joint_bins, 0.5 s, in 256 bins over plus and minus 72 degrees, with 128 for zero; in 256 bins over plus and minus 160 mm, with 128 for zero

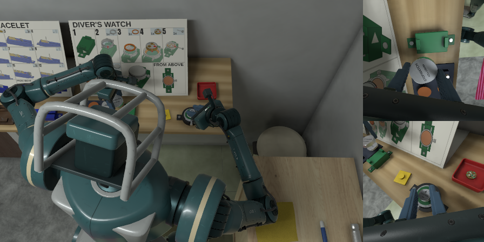R joints 25 27 -34 112 -122 68 -22, 459 -32 915, 31 70 -64, 92 -40 0, 23. L joints 52 56 -55 117 73 -101 145, 398 252 918, 0 0 -100, -100 -4 0, 53. Torso joints 407. Base. Camera -189 -284 2088, 44 20 -87, 37 -93 -3

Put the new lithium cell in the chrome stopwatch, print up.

135 125 121 123 122 137 134 42 128 128 128 128 128 128 128 97 128 128 128 128
